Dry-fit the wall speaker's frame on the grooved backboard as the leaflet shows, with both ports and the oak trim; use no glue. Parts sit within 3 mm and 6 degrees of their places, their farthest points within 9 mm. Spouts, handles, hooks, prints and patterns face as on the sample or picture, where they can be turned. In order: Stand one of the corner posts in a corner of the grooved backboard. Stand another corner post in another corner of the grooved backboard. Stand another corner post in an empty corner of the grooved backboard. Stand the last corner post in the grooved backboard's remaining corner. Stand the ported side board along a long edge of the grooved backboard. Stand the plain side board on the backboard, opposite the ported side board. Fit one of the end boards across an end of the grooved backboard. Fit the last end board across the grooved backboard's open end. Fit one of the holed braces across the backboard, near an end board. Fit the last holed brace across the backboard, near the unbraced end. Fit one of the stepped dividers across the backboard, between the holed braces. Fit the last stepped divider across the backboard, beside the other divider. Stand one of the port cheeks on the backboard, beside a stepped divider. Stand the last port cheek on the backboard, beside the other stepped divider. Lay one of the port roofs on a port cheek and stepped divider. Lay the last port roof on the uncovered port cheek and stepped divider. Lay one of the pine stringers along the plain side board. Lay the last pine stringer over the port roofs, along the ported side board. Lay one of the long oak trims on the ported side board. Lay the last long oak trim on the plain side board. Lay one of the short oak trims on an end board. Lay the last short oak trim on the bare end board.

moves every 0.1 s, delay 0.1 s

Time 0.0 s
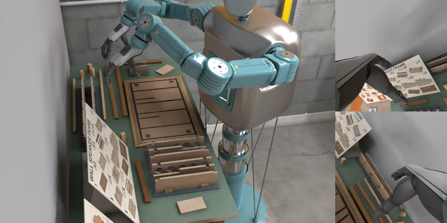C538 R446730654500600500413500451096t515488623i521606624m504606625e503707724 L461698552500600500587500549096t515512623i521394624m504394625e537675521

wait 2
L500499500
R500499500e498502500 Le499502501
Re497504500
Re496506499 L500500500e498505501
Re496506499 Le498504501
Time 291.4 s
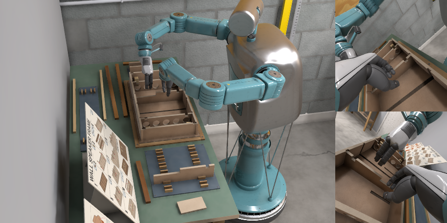C538 R481775667499600498502498400020t515529624i521564626m504564625e519733750 L503775639500600499517499401019t515470625i521435625m504436625e546723557

R518483550501514499500 L511500442e532507458
R518484550501514499500 L511500443e533506463
R518484551501513499500 L511499443500500500500e534505467
R519484551501513499500 L511498443e535505470
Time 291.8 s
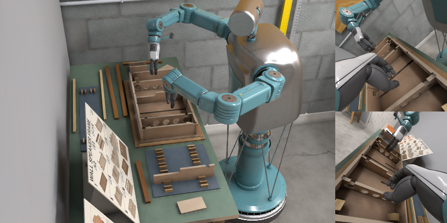C538 R489768688499600498482498402020t515529624i521564626m504564625e533730770 L508775615500600499517499401019t515470625i521435625m504436625e559725541

R518484550501513499500 L511499443e536505473
R517483550500513500500 L511499443500500499500
R518483550501513499500 L511499443
R518484549501513499500 L511499443
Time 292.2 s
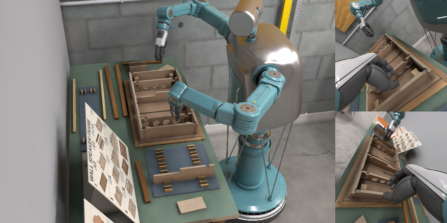C538 R497761709499600499464499407020t515529624i521564626m504564625e551730783 L512774591500600500517500401019t515470625i521435625m504436625e574728531

R516485546501512499500 L511499443500500500500
R513488537501510500500 L510499443e528503489
R509492525501507500500 L511499443e523500492
R505497513 L510499443e520500494
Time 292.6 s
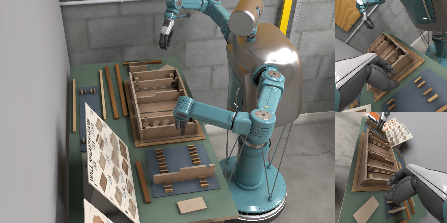C538 R502756725499600500451500413020t515529624i521564626m504564625e565731789 L517774568500600501517501401019t515470625i521435625m504436625e586730526

R501499504500501499500 L511499443
L511499443
L511499443
R500500500 L510499444
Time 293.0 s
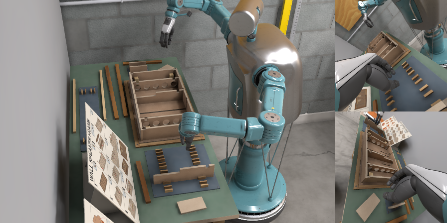C538 R503756726500600500450500414020t515529624i521564626m504564625e566731789 L522773544500600501517501401019t515470625i521435625m504436625e591731525

L509501448
L506508464
L503514481
L501511494
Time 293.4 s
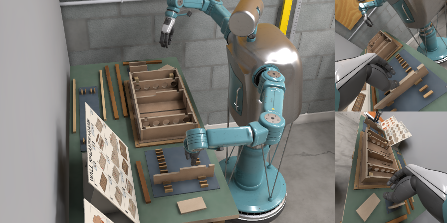C538 R503756726500600500450500414020t515529624i521564626m504564625e566731789 L525776528500600501517501401019t515470625i521435625m504436625e591732525

L500505499
hold
hold
hold
L500507500
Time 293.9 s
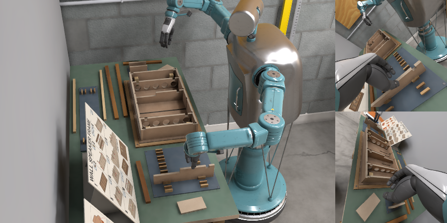C538 R503756726500600500450500414020t515529624i521564626m504564625e566731789 L525777528500600500517500401019t515470625i521435625m504436625e591732525

L500514500501499500500
L500518500e501501500
L500517500
R500500500 L500510500
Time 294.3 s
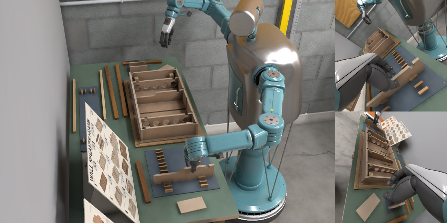C538 R503756726500600500450500414020t515529624i521564626m504564625e566731789 L525783528500600501518501402019t515470625i521435625m504436625e591733525

L500505500
L500501500
Lt500496500i500502500m500503500
Lt500494500i500504500m500505500
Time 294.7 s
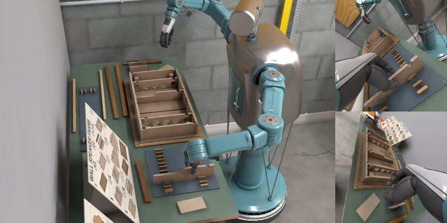C538 R503756726500600500450500414020t515529624i521564626m504564625e566731789 L525785528500600501518501402018t515469625i521436625m504437625e591733525

Lt500494500i500504500m500505500
Lt500494500i500504500m500506500
Lt500495500i500504500m500506500
Lt500499499i500504500m500501499
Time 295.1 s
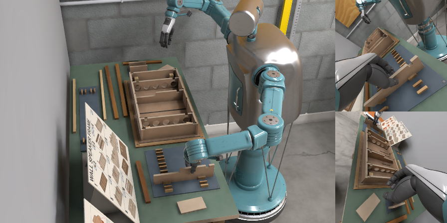C538 R503756726500600500450500414020t515529624i521564626m504564625e566731789 L525785528500600501518501402007t515464625i521441625m504443626e591733525

Li500505500
Li500505500
Lt501485495i500507497m501506498
Lt503471489i499514493m501510496
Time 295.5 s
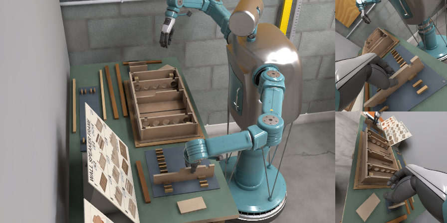C538 R503756726500600500450500414020t515529624i521564626m504564625e566731789 L525785528500600501518501402005t515464624i521444626m504443625e591733525

Lt504463482i499520489m501513495
Li499521489m501513494
Li500522489
hold
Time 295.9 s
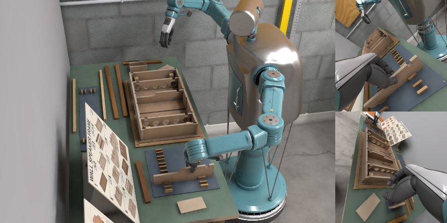C538 R503756726500600500450500414020t515529624i521564626m504564625e566731789 L525785528500600501518501402002t515461624i519444625m506444625e591733525

hold
L500490500
L500478501
L498465509499500500500
R500500499 L496458519m499514493
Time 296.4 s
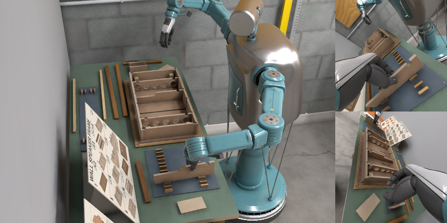C538 R503756726500600500450500414020t515529624i521564626m504564625e566731789 L525779528500600501518501402002t515461624i519444625m506444625e591731525

R498499492499498500500 L493466535498501499500
R495498482498496500500 L490480549497501499500
R491497468497493501500 L488489556496500499500e493493502
R489496458496491501500 L488492557497500499500e487491504
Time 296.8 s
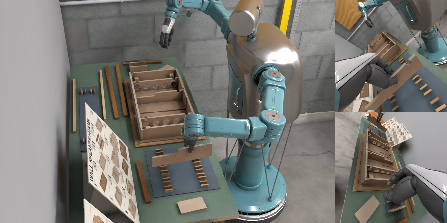C538 R502756722500600499452499412020t515529624i521564626m504564625e563730789 L522767541501600497517497401002t515461624i519444625m505444625e590729525

R488496452496489500500 L489493557497500499500e484493505
R487495449496489500500e461491478 L489494558497501499500e479493507
R486496448495489501500 L488494558497501499500e475490510
R486494448495489501500 L488492558498500499500
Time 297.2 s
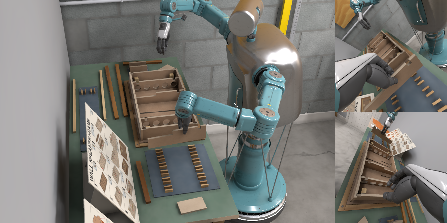C538 R496754700501600493467493406020t515529624i521564626m504564625e544727778 L517764567503600491516491402002t515461624i519444625m504444625e581725528

R487495449495489501500 L489493558498500499500
R487495448494489501500 L488493557497500499500
R487495448495488501500 L488493557497501499500e465485524
R486495449495488501500 L489493558497501500500
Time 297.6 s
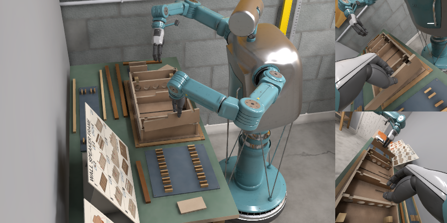C538 R491752681501599487481487403020t515529624i521564626m504564625e532726768 L512762588505599487516487402002t515461624i519444625m504444625e570721534

R486495449495489501500e472498458 L489494557497500500500
R487496449495489500500e474499454 L489494557497500499500
R487495448495489501500e477499451 L488493557497500499500
R487495448494489501500 L488493557497501499500
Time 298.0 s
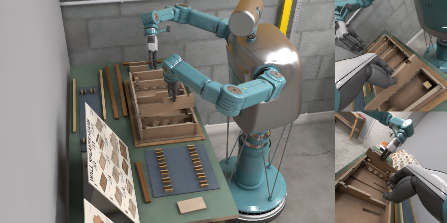C538 R485749657504598480500480402020t515529624i521564626m504564625e517725745 L507759615506598481515481403002t515461624i519444625m504444625e552713552

R487495450495490501500 L489494556497501499500
R488498455496490501500 L490496552498500500500e477490545
R491505469497493501500 L493504536499500500500
R496512484 L497512519499500500500
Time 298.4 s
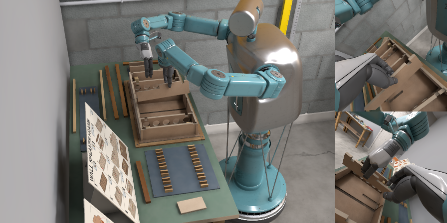C538 R480748637507596475515474405020t515529624i521564626m504564625e512727724 L503757637507597477514476404002t515461624i519444625m504444625e542710569

R498511495499500500500 L499511506t505467483m500514492
hold
R500500500 L500500500
Lt503466483m503510495
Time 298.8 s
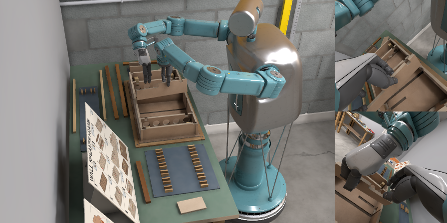C538 R479751635507596473516473405020t515529624i521564626m504564625e512729723 L502760640508597476514475404002t516462624i519444625m501446624e541711571

L500500500
hold
hold
R500493500 L500496500m501511494
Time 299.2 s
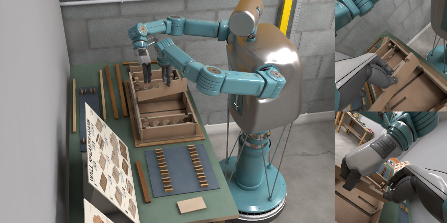C538 R479751635507596473515473405020t515529624i521564626m504564625e512729723 L502760640508597476514476404002t517462624i519443625m503446624e541711570

R500486500 L500493500
R500481500 L500490500
R501483500 L500491500t501467483
R501489500
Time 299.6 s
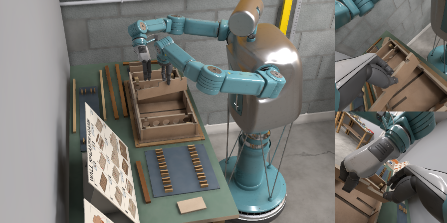C538 R479747635507596473515473405020t515529624i521564626m504564625e512727723 L502758640507597477514476404002t517462624i519443625m503446624e542710571

R500496500 L500498500
hold
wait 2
L500500500500501500500
L500500500499503499500t500467483
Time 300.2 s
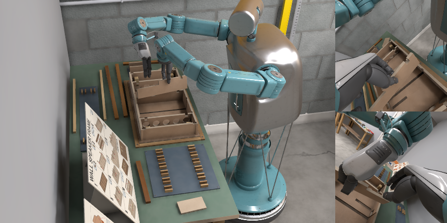C538 R479744635507596473515473405020t515529624i521564626m504564625e512725722 L502756640507597477514476404002t517462624i519443625m503446624e542710571

L500500501499505499500
L500500501498506499500
L501500501498507499500
L501500501498507499500
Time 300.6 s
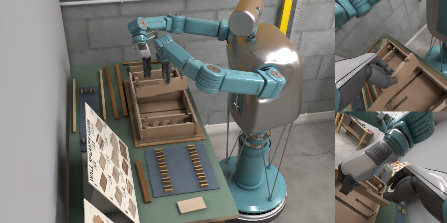C538 R479744635507596473515473405020t515529624i521564626m504564625e512725722 L502756640507596475508474404002t516462624i519443625m503446624e541711573

L500500500499506499500
L500500500498505499500t499467483
L500500500499504500500
L500500500499503500500
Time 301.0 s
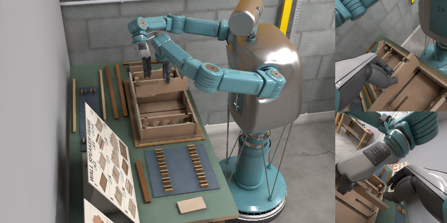C538 R479744635507596473515473405020t515529624i521564626m504564625e512725722 L502756640506596472499472404002t516462624i519443625m503446624e540711575

hold
hold
hold
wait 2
R500507500e500501502 L500506500500499500500e501499499
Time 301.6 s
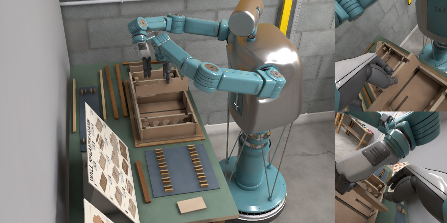C538 R479744635507596473515473405020t515529624i521564626m504564625e512725722 L502757640506595471496471404002t516462624i519443625m503446624e539711576

R500515500e500505504 L500513500500498501500
R500521500e499510504 L500514500500498501500t498467484
R500524500e499513504 L500512500
R500525500e499513504 L500507500500499500500
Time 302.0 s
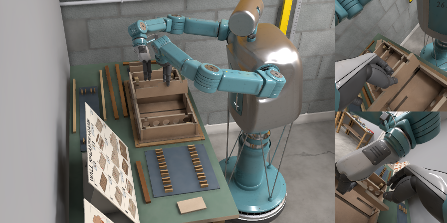C538 R479750635507596473515473405020t515529624i521564626m504564625e512729724 L502761640506596471498471404002t515462624i519444625m502445625e539712575

R500525500
R500525500
R500524500
R500522500
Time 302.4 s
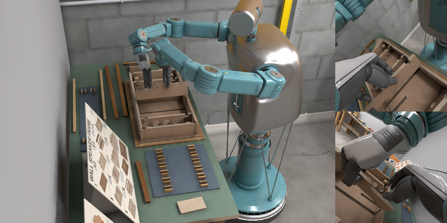C538 R479761635507596473515473405020t515529624i521564626m504564625e512734725 L502762640506596471499471404002t514462624i519444625m502445625e539713575

R500518500
R500511500 Lt500467483m502513493
hold
hold
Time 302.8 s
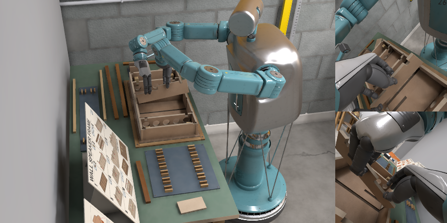C538 R479767635507596473515473405020t516529624i521564626m504564625e512737725 L502762640506595471499471404002t513462624i519444625m502444625e539713575

Rt499503500i500497500m500497500
Rt500505500i500494500m500495500
Rt500505500m500495500
Rt500505500i500494500m500495500
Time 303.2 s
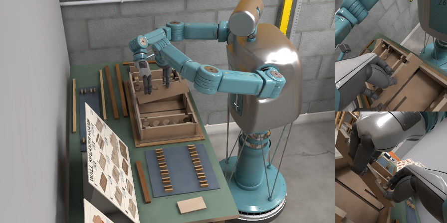C538 R479767635507596473515473405013t515533624i521560626m504561625e512737725 L502762640506595471499471404002t513462624i519444625m501444625e539713575

Rt500505500i500494500m500495500
Rt500505500i500494500m500495500
Rt500500499i500494500m500495500
Rt500502499i500498499m500500499
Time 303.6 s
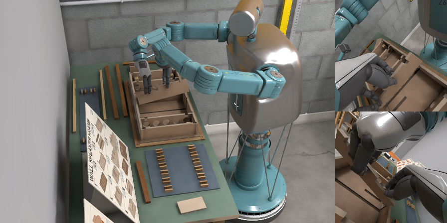C538 R479767635507596473515473405002t515537625i521554626m504555625e512737725 L502762640506595471499471404002t513462624i519444625m501445625e539713575

Rt501508498i499495498m500499499
hold
hold
Ri500498499
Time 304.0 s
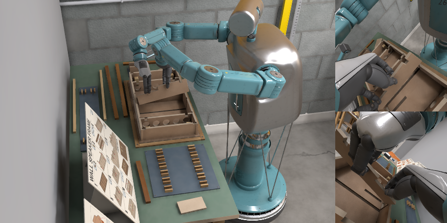C538 R479767635507596473515473405000t515540624i521551625m504553625e512737725 L502762640506595471499471404002t513462624i519444625m501445625e539713575

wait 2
Rt501503499i500499499m500501500
R500499500t500497499i500505500m500505500
R500497500t500491500i500511501m500510501 Lm504513492
R500494500t500490501i500512501m500510501
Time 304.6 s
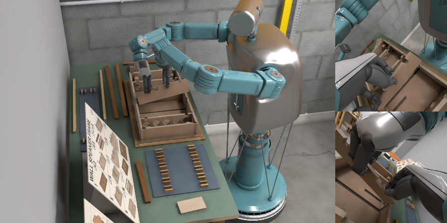C538 R479766635507596473515473405005t515536624i521556625m504558625e512737725 L502762640506595471499471404002t513462624i519444625m503445625e539713575

R500492499t500491501
R500491500 Lm499515491
R501492500t500498500
R500493500t500501500 Lt504467483i501519490
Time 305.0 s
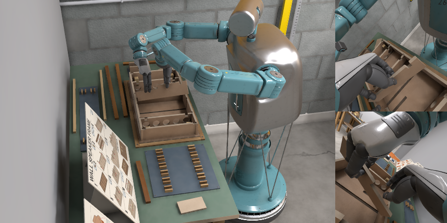C538 R479763635507596473515473405021t515528625i521564626m504564625e512735725 L502762640506596471499471404002t510462624i519445624m501444624e539713575

R500495500 Lt505467484m504514493
hold
hold
Lt506466483i502519491m501515492
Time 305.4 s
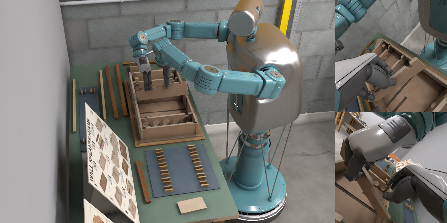C538 R479762635507596473515473405020t515529625i521564626m504564625e512735725 L502762640506596471499471404003t510463624i518446624m505444624e539713575

hold
hold
R500505500 L501500501500496503500t507466483i501517492m500516491
R500510500e500502501 L502500501499492506500
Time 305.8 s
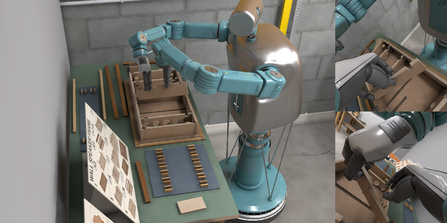C538 R479762635507596473515473405020t515529625i521564626m504564625e512735725 L502762640505596471501471404002t510463624i518446624m506444624e540712574

R500512500e500503501 L502500501499490507500t509466483i502518491m499517491
R500511500t500504500i500496500m500497500e500504501 L502499500499490507500t509464483m498510497
R500508500t500505500i500494500m500495500 L502500501498489508500t510464483m498511496
R500504500t500505500i500494500m500495500 L502500501498488509500m500513494
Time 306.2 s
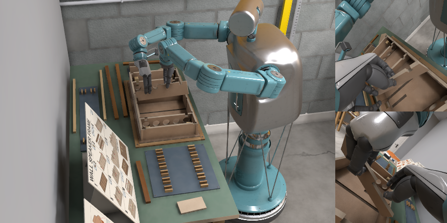C538 R479767634507596473515473405012t515534624i521561626m504562626e512737725 L503763640499595469518470406002t509464624i519448623m504444626e542708571

Rt500504500i500494500m500495500 L502499501499492506500t511465483m501514492
Rt500503501i500494500m500495500 L501499500t512465484m501515492
Rt500503501i500493500m500494500
Rt500504500m500494500
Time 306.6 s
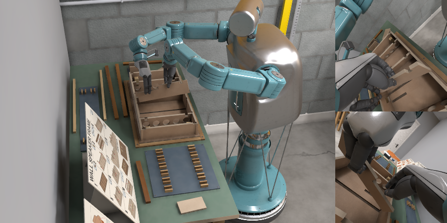C538 R479767634507596473515473405000t515539625i521554626m504555626e512737725 L503763640497595468526470408002t510464624i520449623m507444625e543706570

Rt500505498i500495498m500498499 Lt512465483
Rt501516494i499489495m500495497
Rt501509497i499494497m500498498
Rt501504499i499497499m500500501 Lt513465483i500516492m498515491
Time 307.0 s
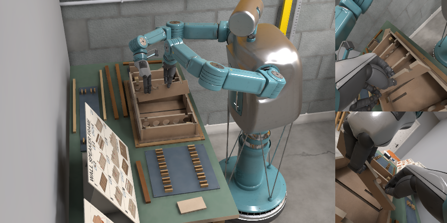C538 R479767635507596473515473405000t514543624i521551625m504551624e512737725 L503763640497595468526470408002t510464624i520448623m507444625e543706570

Rm500501501
Rt501501499i500498499m500501500
R500499500t500495500i500504500m500505500 L500500500500499501500t514464483
R500498500t500488500i501513501m500510500
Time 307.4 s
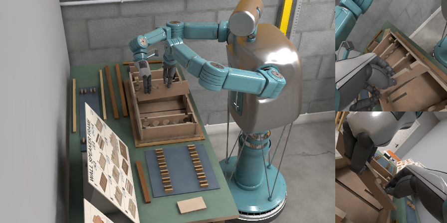C538 R479767634507596473515473405000t515542623i521553626m504553625e512737725 L503763640496595469526470408003t511464625i521448623m505444625e543706570

R500496500t500486501i500512500m500511501
R500494501t500486501
R500492501t501489501i499502499 Lt515465483i498517491m500517491
R500491501t501491502m500501500
